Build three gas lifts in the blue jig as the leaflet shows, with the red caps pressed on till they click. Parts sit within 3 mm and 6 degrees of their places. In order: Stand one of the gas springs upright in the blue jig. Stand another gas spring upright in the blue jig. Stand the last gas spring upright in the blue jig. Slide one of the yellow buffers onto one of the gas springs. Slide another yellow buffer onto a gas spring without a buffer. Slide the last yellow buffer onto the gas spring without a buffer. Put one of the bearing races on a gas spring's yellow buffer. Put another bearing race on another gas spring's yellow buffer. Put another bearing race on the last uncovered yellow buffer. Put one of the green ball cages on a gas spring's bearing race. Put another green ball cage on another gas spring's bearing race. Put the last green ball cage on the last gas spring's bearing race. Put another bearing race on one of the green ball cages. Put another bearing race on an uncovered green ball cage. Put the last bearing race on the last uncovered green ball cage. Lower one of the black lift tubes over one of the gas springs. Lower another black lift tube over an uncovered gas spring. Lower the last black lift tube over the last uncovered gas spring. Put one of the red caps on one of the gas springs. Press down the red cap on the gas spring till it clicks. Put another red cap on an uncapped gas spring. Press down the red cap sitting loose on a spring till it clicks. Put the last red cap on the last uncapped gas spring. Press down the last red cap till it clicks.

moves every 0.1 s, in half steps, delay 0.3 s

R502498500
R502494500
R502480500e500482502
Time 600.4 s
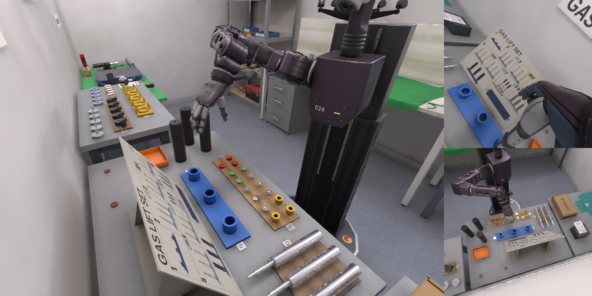C533 R491576396500600500428500431081t513490603i518589604m503590605r489590602l476588586e501532480

R504462498e500464500
R504448498e500454500
R504446500e500454502
R502448500e500452502
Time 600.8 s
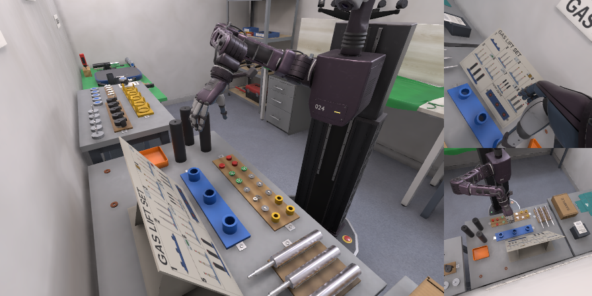C533 R491571396500600500428500431081t513490603i518589604m503590605r489590602l476588586e501528480

R502458500e500454502
R502474500e498466500
hold
hold
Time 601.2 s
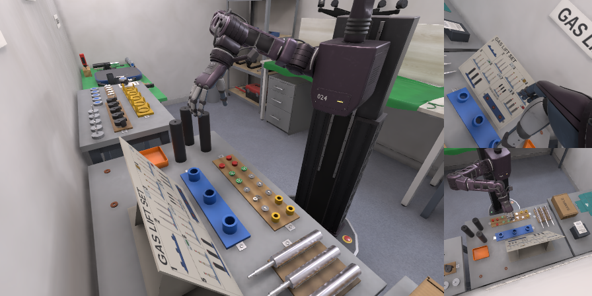C533 R491562396500600500428500431081t513490603i518589604m503590605r489590602l476588586e501519480

hold
hold
hold
hold
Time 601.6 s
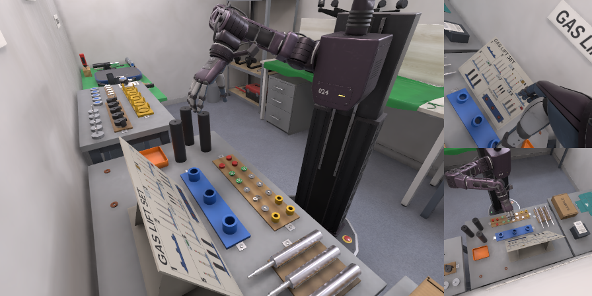C533 R491561396500600500428500431081t513490603i518589604m503590605r489590602l476588586e501517480

B501506496
B503517490
B505529483
B508539477
B510548472
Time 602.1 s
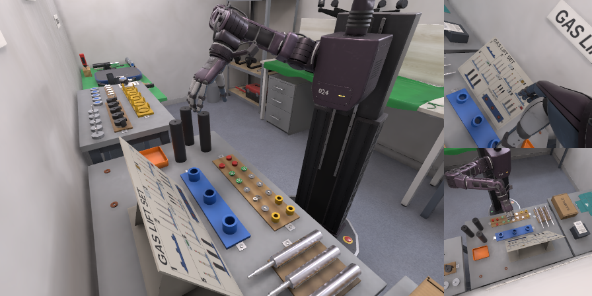C533 R492561395501600500427500432081t513490603i518589604m503590605r489590602l476588586e503517479

B511555467
B512560464
B513562463
B513562463
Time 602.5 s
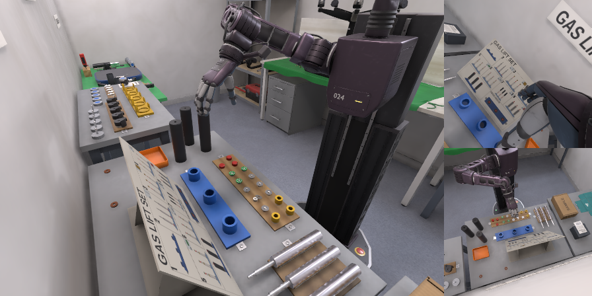C533 R498561388500600500422500438081t513490603i518589604m503590605r489590602l476588586e516517470

B513560464
B512556466
B510550470
B508542475
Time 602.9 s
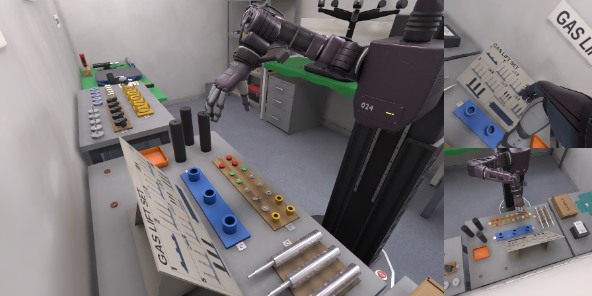C533 R506561376500600500414500448081t513490603i518589604m503590605r489590602l476588586e532517458

B506531481
B504520488
B501508495
R500500504
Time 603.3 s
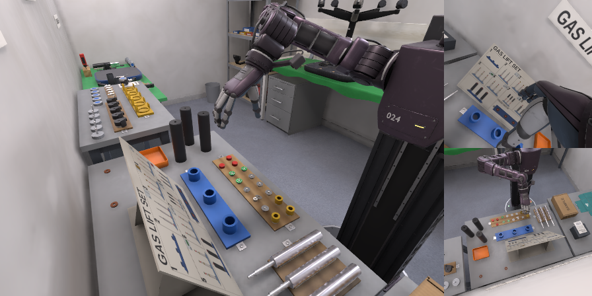C533 R510561369500600500411500454081t513490603i518589604m503590605r489590602l476588586e543517448

hold
hold
hold
hold
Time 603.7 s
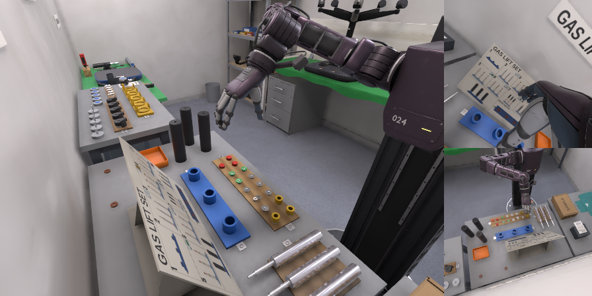C533 R509561370500600500411500455081t513490603i518589604m503590605r489590602l476588586e544517447

hold
hold
hold
R504502496502498500500
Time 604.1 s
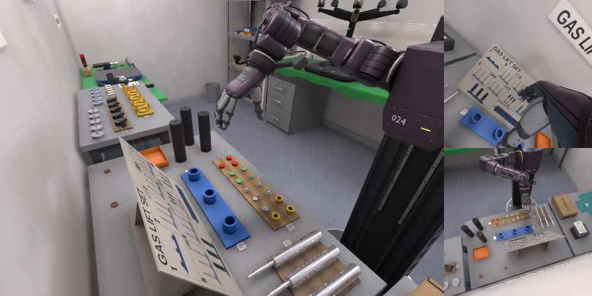C533 R510561369500600500411500455081t513490603i518589604m503590605r489590602l476588586e544517447

R506510492506492496500
R510524488510482492500
R517538483514470488500
R523552477519460485500
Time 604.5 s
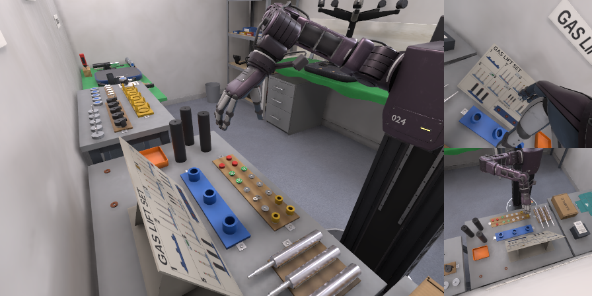C533 R510562369501600502412502453081t513490603i518589604m503590605r489590602l476588586e543517446

R529560471521450481500
R535568465519440479500
R541574461515432476500
R545578458509428474500
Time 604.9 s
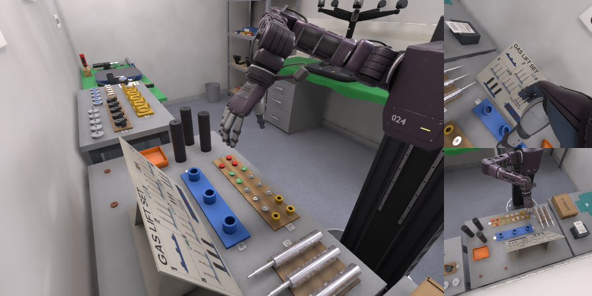C533 R515573364510598517432520429081t513490603i518589604m503590605r489590602l476588586e540520440

R550578454503426474500e480548449
R552576454495426476500e484548451
R554574452487426478500e486554449
R554570452481432479500e490560456
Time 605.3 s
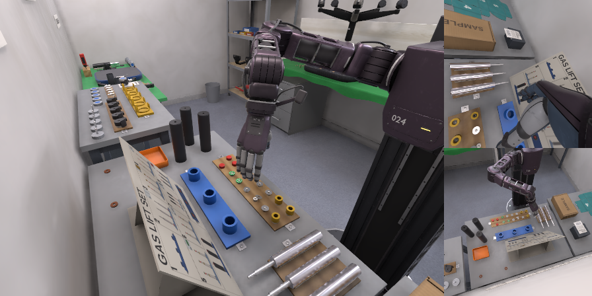C533 R523587357515594529473532409081t513490603i518589604m503590605r489590602l476588586e536530430

R552564452477440481500e493558458
R548556454474448485500e497554464
R541546459474456487500e499550466
R535538465476466489500e501544472
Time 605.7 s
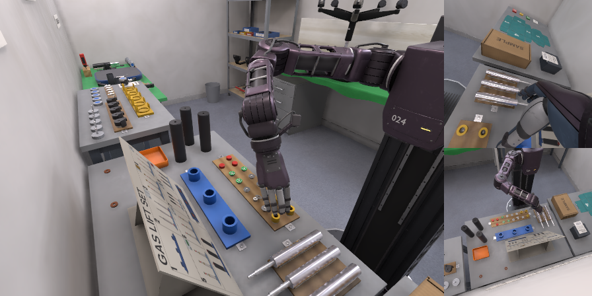C533 R534603346517596524527519406081t513490603i518589604m503590605r489590602l476588586e533541421

R529530473480476493500e503534484
R521520481484484495500e502522490
R512510490
R506504496496496500500
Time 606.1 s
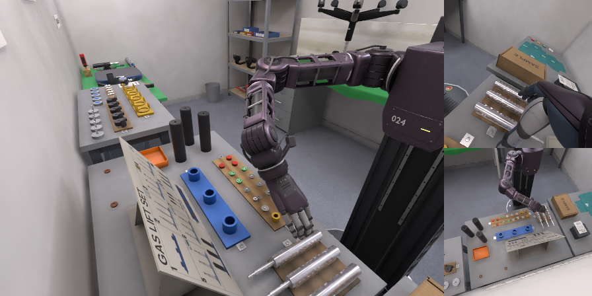C533 R541611339519597513548503412081t513490603i518589604m503590605r489590602l476588586e533550415

hold
hold
hold
hold
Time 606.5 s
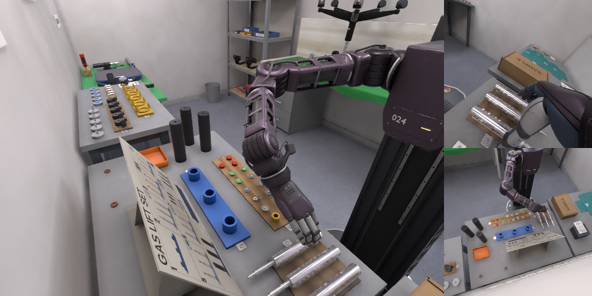C533 R542612338520597511550500414081t513490603i518589604m503590605r489590602l476588586e534551414

hold
R504498500
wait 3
R504506498t500509501i500491501m500491500r500491500l500493504
R504516496t500512501i500488501m500488500r500488500l500491504
R504520496502502500500t500512501i500487501m500488500r500488500l501491504
R502520496t500512500i500489500m500488500r500489500l501491503
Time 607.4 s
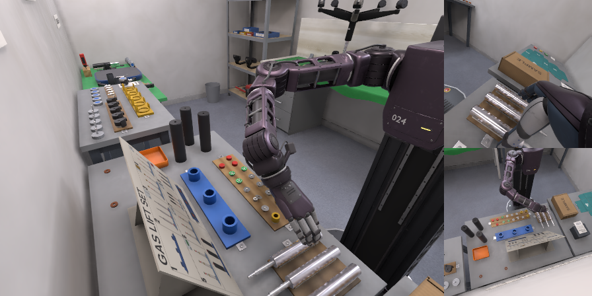C533 R542612339520597511550500414081t513490603i518589604m503589605r489590602l476588586e534551414

R504520498t500512500i500489500m500488500r500488500l500490502
R504520498t500503500i500501500m500499500r500494500l500495501
R504520498t501512499i500495499m500497499r500494500l500494500
R504520498t500502500i500498500m500499500
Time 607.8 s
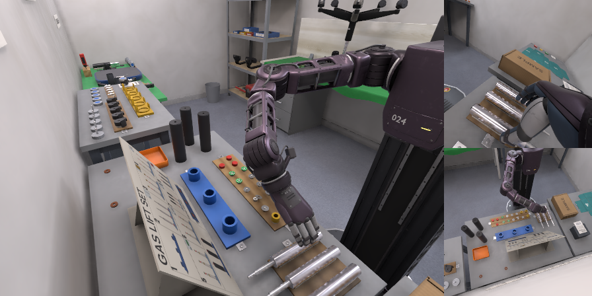C533 R542616338520597512550500413052t513507605i518571606m503572605r490572602l477574591e534554413

R504520498t501513498i500490499m500494499
R504520498t499499500i500498500m500496500
R502520496t500508499i500496500m500498500
R502520496t499495501i500502501m500499501
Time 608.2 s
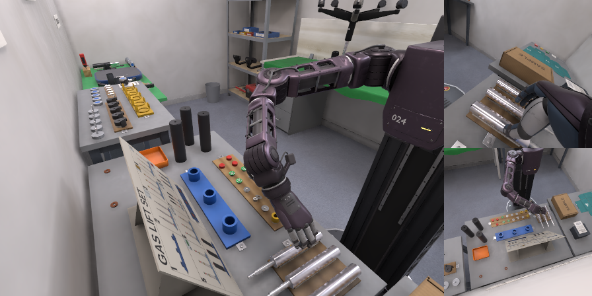C533 R543620338520597512550500413042t513514604i518568605m503570605r490567602l477568592e534557412

R504520496500502500500i500501500
R504520498m500499500e500506492
R504524498
R504528498500500502500
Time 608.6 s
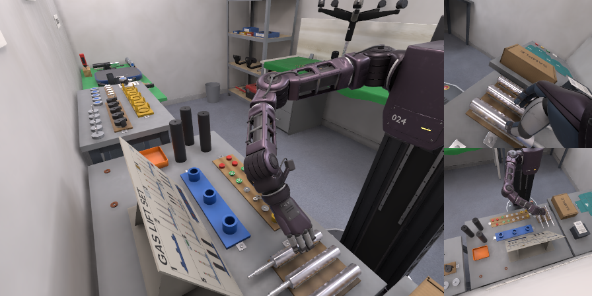C533 R543624337520597512550500413036t513517604i518565606m503566605r490566602l477568591e535560411

R504534498
R502538498
R502538498
R502532500t500506500i500495500m500495500r500495500l500494500
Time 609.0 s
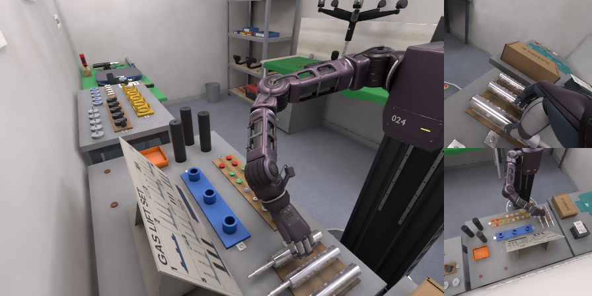C533 R543630337520597511549500413040t512513605i518565605m503566605r490566602l477568591e536562410

R502518500
R502510500i500495500m500496501r500495500l500494500
R502502498t500505500i500495500m500496500r500495500l500495500
Rt500505500i500495500m500495500r500495500l500495500
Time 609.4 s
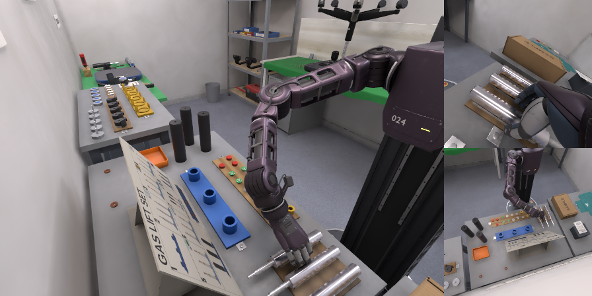C533 R543637337520597511549500413035t512515605i518563605m504562605r490564602l477565592e537567409

Rt500500499i500495500m500495500r500495500l500495500
Rt500500499i500495500m500495500r500494500l500495500
Rt500502499i500499500m500499500r500494500l500495500
Rt501515497i500495499m500498499
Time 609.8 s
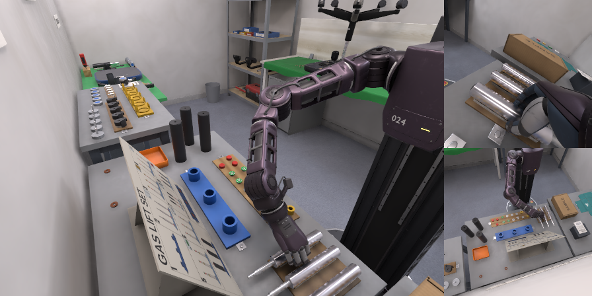C533 R543638337519597511549500413025t512519605i518557605m504556605r490557602l477558592e537567409

Rt503527493i500490497m500496498r500497499
Rt504533488i499486495m500493497r500495498
Rr501494498
Ri499484495m500491497
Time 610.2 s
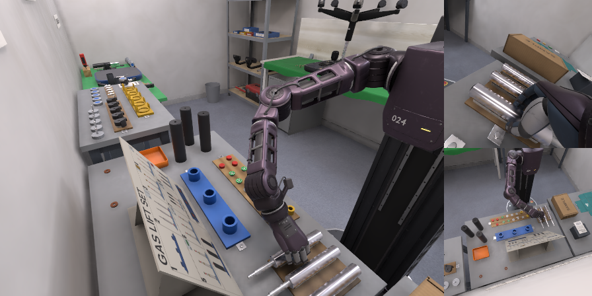C533 R543638337519597511549500413023t512520604i518555605m503555605r489554603l477554592e537567408

Rl501497500
hold
R502494498t503530488i500484494
R502476498
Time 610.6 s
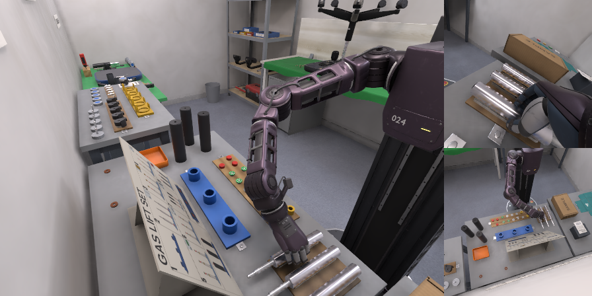C533 R543637337519597511549500413021t513521605i517555606m503555605r490554603l477555592e537567408

R500452502500502502500
R485430518498506512500e483440537
R469424537497510524500t500531488r500495498l500498499e480422553
R456440553497512532500e486424566
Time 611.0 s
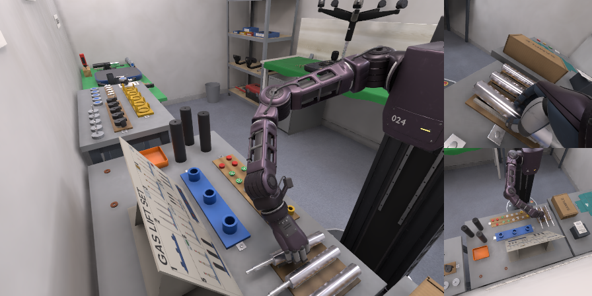C533 R543633337519598511549501413021t514521605i518556606m503554605r490553603l477553592e536564410

R450462560497512536500e494438568
R448474562497514536500e500446568
R448476560497514538500e504446560
R448478560497514538500
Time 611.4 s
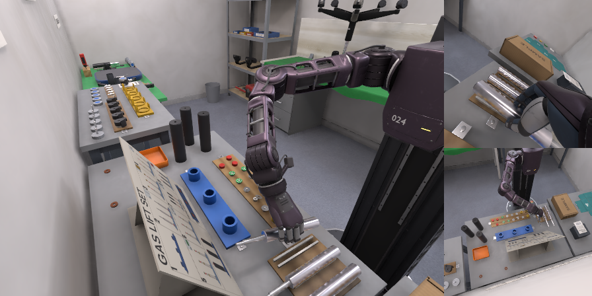C533 R535623345503600509542507410021t514521605i518556606m503554605r490553602l477552591e533550422

R448478560497514538500t499531488i499483494r500496499e512470564
R450478562495514538500e516490571
R448478560495514538500
R448480560497514538500
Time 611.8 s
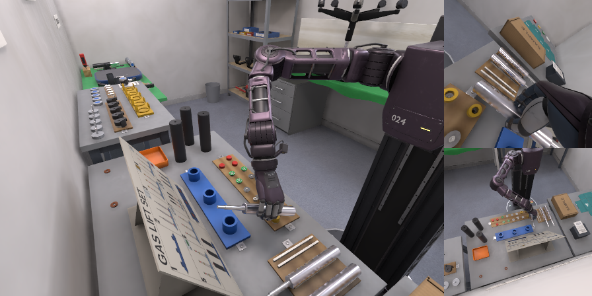C533 R523619357478597507530514406021t514521605i518556606m503554605r489553602l477552591e535541435

R446480560497514540500t498530488
R448480560497514540500
R448480560497514538500
R446480560497514538500
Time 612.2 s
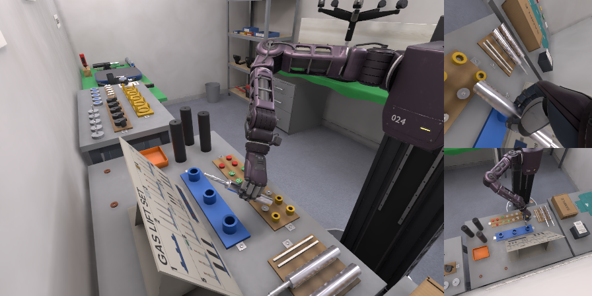C533 R510614372451587507515516402021t514521605i518556606m503554605r489553602l477552591e539542449

R446482560497514540500
R446482560497514540500t497530488r501495498l500499500
R448482560497514540500
R446482558497514538500
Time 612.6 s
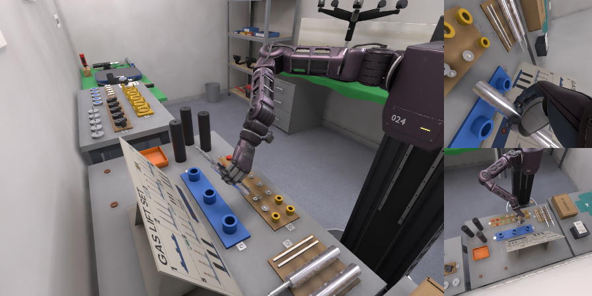C533 R498611384431571511500515401021t514521605i518556606m503554605r489553602l477552591e544548460

R446482560497514540500
R444482560497514540500
R446482558497514538500
R448484554497514536500e510516508
